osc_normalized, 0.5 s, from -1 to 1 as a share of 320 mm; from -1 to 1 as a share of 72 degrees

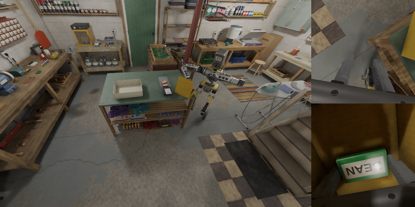R 475 -228 882, 1 1 -100, -100 1 -1, 89. L 383 39 1003, 26 0 -97, -1 -100 0, 36. Base. Camera 1769 155 1925, -57 -40 -72, -60 80 3

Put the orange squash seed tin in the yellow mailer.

[0.000, -0.001, 0.043, 0.000, 0.000, 0.000, -0.86, 0.000, 0.000, 0.000, 0.000, 0.000, 0.000, 0.34, 0.000, 0.000, 0.000]
